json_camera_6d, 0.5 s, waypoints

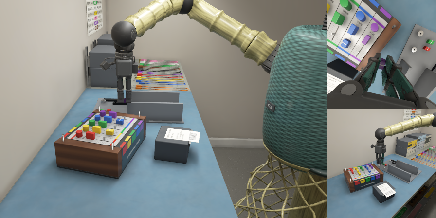R -146 -46 1039, -4 92 39, -12 -39 91, 14. Base. Camera 511, 4 -92 -38
{"arm": {"position": [-0.146, -0.046, 1.039], "rotation": [-0.992, 0.009, -0.127, -0.121, -0.388, 0.914], "gripper": 0.014}, "base": [0.000, 0.000, 0.000]}

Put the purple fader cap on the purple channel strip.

{"arm": {"position": [-0.138, -0.006, 0.979], "rotation": [-0.971, -0.126, 0.202, 0.235, -0.361, 0.903], "gripper": 0.000}, "base": [0.000, 0.000, 0.000]}
